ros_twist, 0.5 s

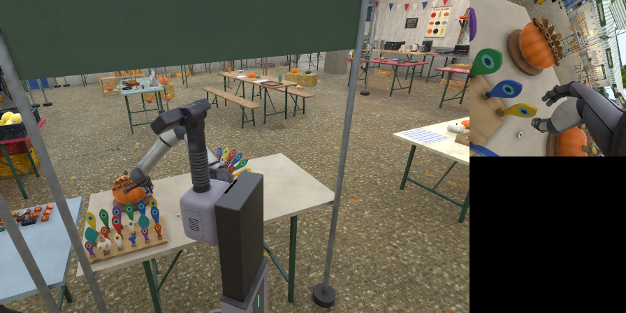R 480 -165 178, -18 -18 -97, 70 -71 0, 35, tips 13 16 105, 20 63 105, 5 63 105, -8 34 56. Base. Camera -431 710 936, 39 -81 -43, -91 -41 -5

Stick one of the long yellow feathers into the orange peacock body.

twist: {linear: {x: -0.004, y: -0.001, z: -0.039}, angular: {x: -0.01, y: 0.01, z: 0.00}}
gripper: {position: 0.024}
thumb: {thumb_x: 0.000, thumb_y: 0.013, thumb_z: 0.000}
index: {index_x: 0.000, index_y: -0.011, index_z: 0.000}
middle: {middle_x: 0.000, middle_y: -0.009, middle_z: 0.000}
ring: {ring_x: 0.000, ring_y: 0.000, ring_z: 0.000}
cmd_vel: {linear: {x: 0.000, y: 0.000}, angular: {z: 0.000}}
